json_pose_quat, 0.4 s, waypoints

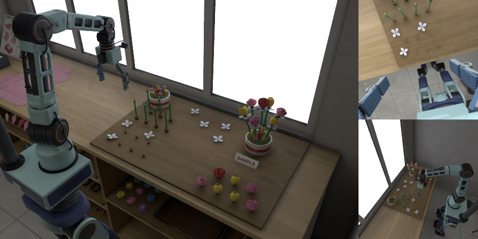R 427 68 373, 0 0 -100, 0 -100 0, 138. Base. Camera -466 -958 1152, 64 48 -60, 58 -81 -3
{"arm": {"position": [0.427, 0.068, 0.373], "rotation": [0.001, 1.000, 0.000, 0.000], "gripper": 0.138}, "base": [0.000, 0.000, 0.000]}

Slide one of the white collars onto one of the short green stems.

{"arm": {"rotation": [0.000, 1.000, 0.000, 0.000]}, "base": [0.022, 0.023, 0.020]}
